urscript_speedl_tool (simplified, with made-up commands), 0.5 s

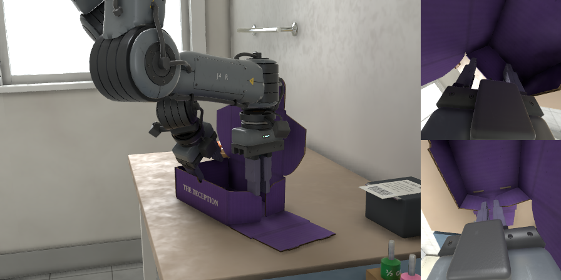R 87 310 974, 0 100 -1, 82 0 57, 14. L -14 317 1152, 29 76 59, -54 63 -55, 63. Base. Camera 1182, -1 21 98, 100 3 0

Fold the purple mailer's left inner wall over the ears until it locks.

right: speedl(in_tool([0.000, 0.001, -0.004, 0.10, 0.00, 0.00]), a=5)
right: rq_move(206)
left: speedl(in_tool([-0.005, -0.017, -0.023, 0.00, 0.00, 0.00]), a=5)
left: rq_move(94)
set_base([0.000, 0.000, 0.000])
